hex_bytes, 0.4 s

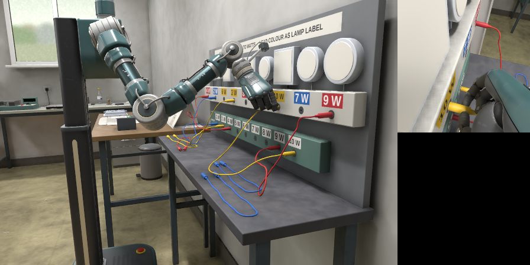R 230 101 920, 44 86 26, 21 18 -96, 0, tips 16 36 106, 19 57 108, 6 45 62, -10 43 56, -22 42 51. Base. Camera 1085, 0 18 98, 100 3 0

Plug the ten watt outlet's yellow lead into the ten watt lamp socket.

7FB800800800800800F467DB7348667DC8C7863800800800800800800800800800800800800
